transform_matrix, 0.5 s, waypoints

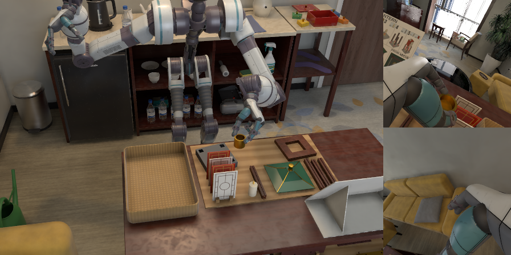R 394 -653 1257, 75 33 -58, 18 -94 -29, 119, tips 21 -14 152, 30 130 154, 6 130 155. L 886 47 1024, 45 -65 -61, -82 -57 0, 23, tips 21 -31 153, 22 -92 155, 9 -56 78. Base. Camera 2075 -375 2015, -78 14 -61, 17 99 1
right matrix: 0.636 0.184 0.750 0.394 -0.112 -0.939 0.325 -0.653 0.764 -0.291 -0.576 1.257; gripper: 0.119; thumb: 0.021 -0.014 0.152; index: 0.030 0.130 0.154; middle: 0.006 0.130 0.155
left matrix: 0.343 -0.823 0.453 0.886 -0.502 -0.568 -0.652 0.047 0.794 -0.003 -0.608 1.024; gripper: 0.023; thumb: 0.021 -0.031 0.153; index: 0.022 -0.092 0.155; middle: 0.009 -0.056 0.078
base: 0.000 0.000 0.000

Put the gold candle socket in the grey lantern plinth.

right matrix: 0.636 0.184 0.750 0.394 -0.113 -0.939 0.325 -0.653 0.764 -0.291 -0.576 1.257
left matrix: 0.299 -0.870 0.393 0.788 -0.527 -0.493 -0.692 -0.004 0.796 0.000 -0.606 1.010; gripper: 0.007; thumb: 0.023 -0.048 0.149; index: 0.024 -0.074 0.152
